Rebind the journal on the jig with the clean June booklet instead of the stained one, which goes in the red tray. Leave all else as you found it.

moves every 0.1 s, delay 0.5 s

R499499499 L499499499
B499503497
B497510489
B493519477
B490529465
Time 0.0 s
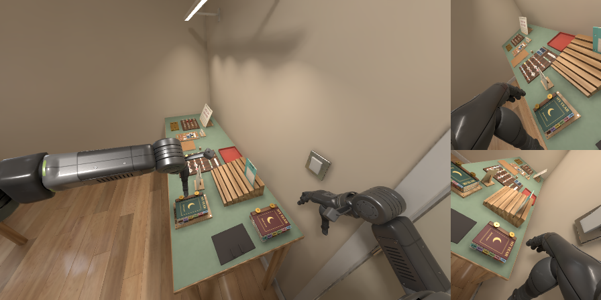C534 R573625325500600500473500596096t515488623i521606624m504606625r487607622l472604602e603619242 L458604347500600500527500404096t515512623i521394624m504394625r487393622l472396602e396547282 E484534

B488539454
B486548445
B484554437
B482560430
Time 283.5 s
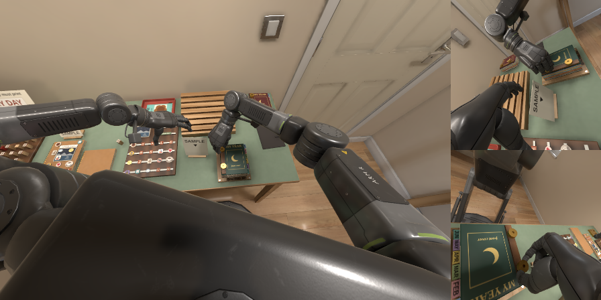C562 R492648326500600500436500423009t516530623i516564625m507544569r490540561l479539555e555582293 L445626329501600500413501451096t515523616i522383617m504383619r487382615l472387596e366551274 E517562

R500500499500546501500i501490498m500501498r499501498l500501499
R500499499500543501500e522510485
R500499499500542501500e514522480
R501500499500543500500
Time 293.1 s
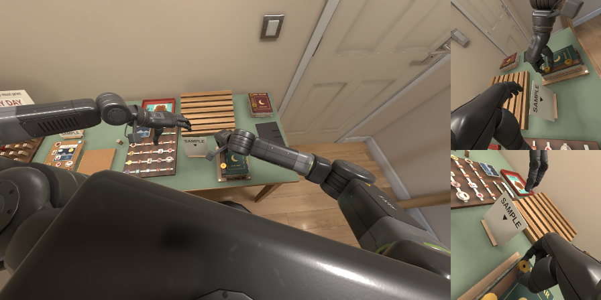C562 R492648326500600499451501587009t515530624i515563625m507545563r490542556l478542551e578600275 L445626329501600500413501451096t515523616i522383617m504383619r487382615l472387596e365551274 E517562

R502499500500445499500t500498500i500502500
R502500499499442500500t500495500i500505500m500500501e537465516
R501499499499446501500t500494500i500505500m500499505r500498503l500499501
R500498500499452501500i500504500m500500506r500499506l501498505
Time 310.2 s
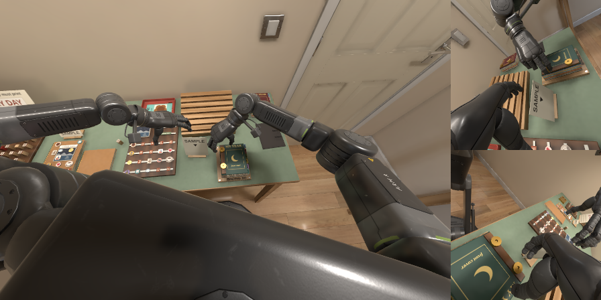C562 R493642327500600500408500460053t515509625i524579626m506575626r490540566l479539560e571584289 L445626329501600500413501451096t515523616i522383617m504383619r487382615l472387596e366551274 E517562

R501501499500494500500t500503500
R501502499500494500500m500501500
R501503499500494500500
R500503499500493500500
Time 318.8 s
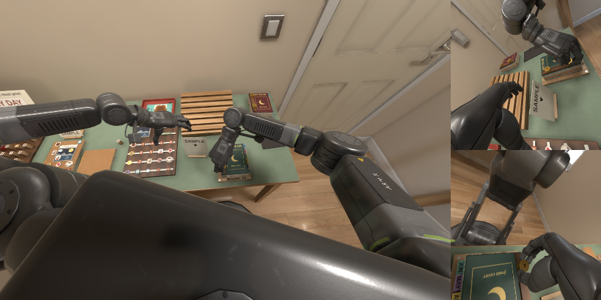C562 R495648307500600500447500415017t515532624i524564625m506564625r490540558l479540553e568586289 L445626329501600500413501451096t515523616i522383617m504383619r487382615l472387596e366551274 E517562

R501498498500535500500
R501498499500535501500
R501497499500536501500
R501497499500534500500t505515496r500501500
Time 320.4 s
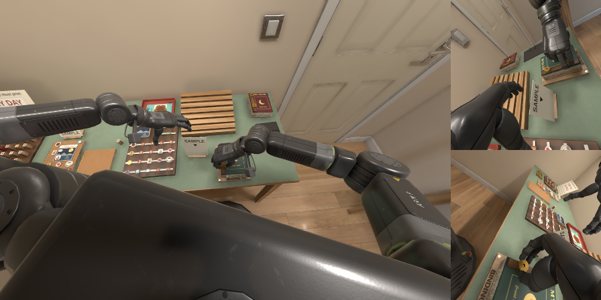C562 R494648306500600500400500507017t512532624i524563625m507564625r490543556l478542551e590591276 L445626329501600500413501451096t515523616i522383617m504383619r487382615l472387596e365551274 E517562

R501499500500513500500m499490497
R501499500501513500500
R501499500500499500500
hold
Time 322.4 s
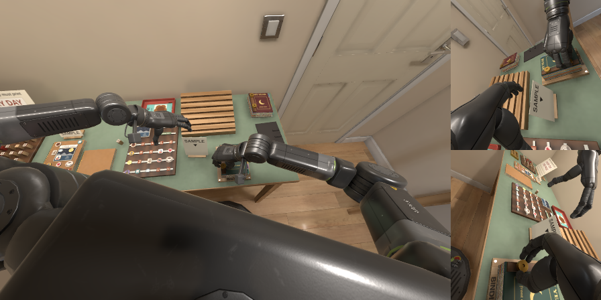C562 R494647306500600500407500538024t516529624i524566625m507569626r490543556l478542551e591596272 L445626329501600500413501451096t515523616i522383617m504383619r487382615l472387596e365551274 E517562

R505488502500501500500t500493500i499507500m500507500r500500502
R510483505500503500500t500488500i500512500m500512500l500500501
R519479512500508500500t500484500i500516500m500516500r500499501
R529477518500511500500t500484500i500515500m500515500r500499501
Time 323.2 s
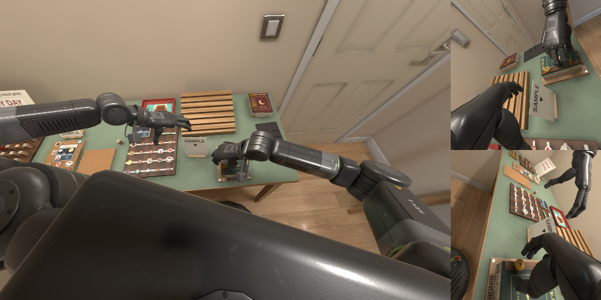C562 R495644307500600500408500539044t515518624i523576626m507577626r490541565l479539559e592594272 L445626329501600500413501451096t515523616i522383617m504383619r487382615l472387596e366551274 E517562

R540477525500515500500
R537478523500514500500
R529483518501511500500
R520489511500508500500
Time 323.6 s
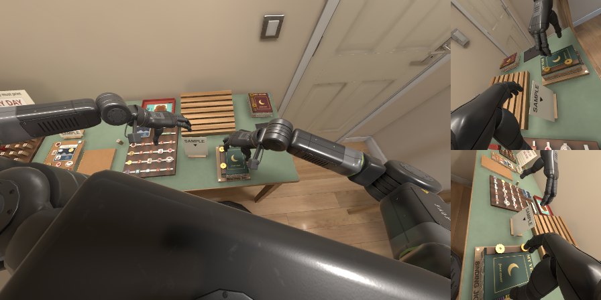C562 R509634316500600500417500556079t515500624i524593626m507594626r490540566l478539559e601589269 L445626329501600500413501451096t515523616i522383617m504383619r487382615l472387596e365551274 E517562

R511494505500504500500
R504497502
R501499500
hold
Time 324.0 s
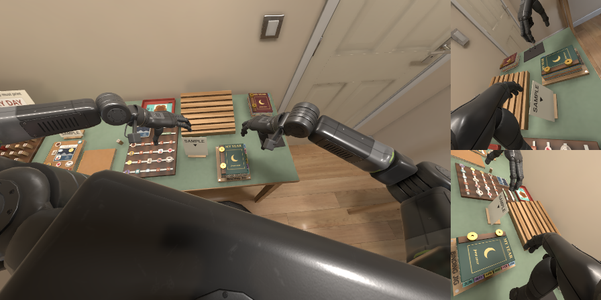C562 R525625326500600500431500572080t515499624i524594626m507594626r490540566l478539559e608583265 L444626329501600500413501451096t515523616i522383617m504383619r487382615l472387596e365551274 E517562

hold
hold
hold
R501500500
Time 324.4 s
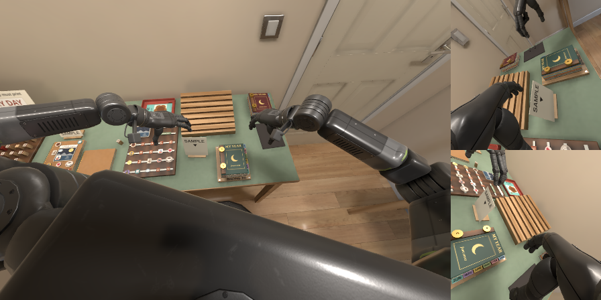C562 R531622329500600500437500577080t515499624i524594626m507594626r490540566l478539559e610581264 L444626329501600500413501451096t515523616i522383617m504383619r487382615l472387596e365551274 E517562

hold
hold
hold
hold
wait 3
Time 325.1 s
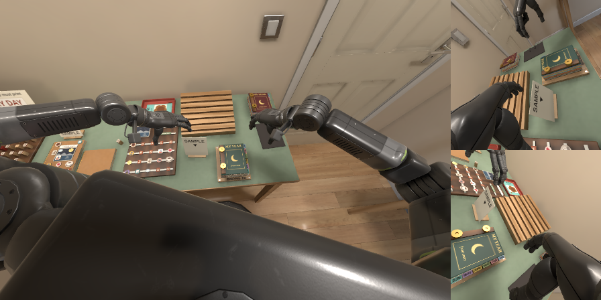C562 R531622329500600500437500577080t515499624i524594626m507594626r490540566l478539559e610581264 L444626329501600500413501451096t515523616i522383617m504383619r487382615l472387596e365551274 E517562

hold
hold
hold
hold
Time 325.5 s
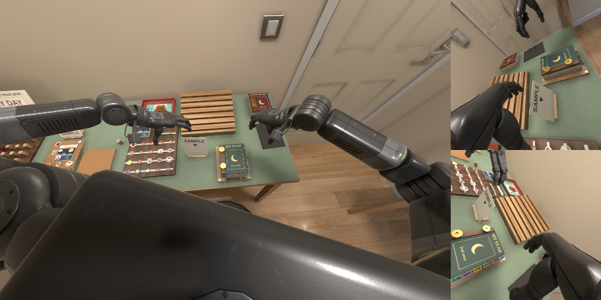C562 R531622329500600500437500577080t515499624i524594626m507594626r490540566l478539559e610581264 L444626329501600500413501451096t515523616i522383617m504383619r487382615l472387596e365551274 E517562

hold
hold
hold
hold
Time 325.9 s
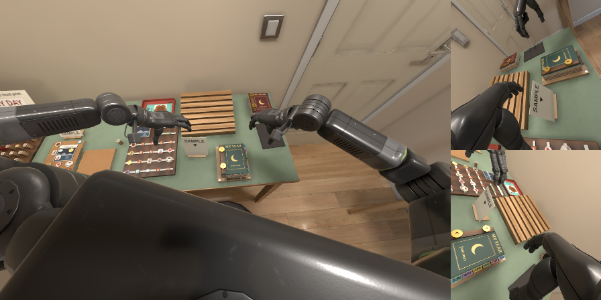C562 R531622329500600500437500577080t515499624i524594626m507594626r490540566l478539559e610581264 L444626329501600500413501451096t515523616i522383617m504383619r487382615l472387596e365551274 E517562

done
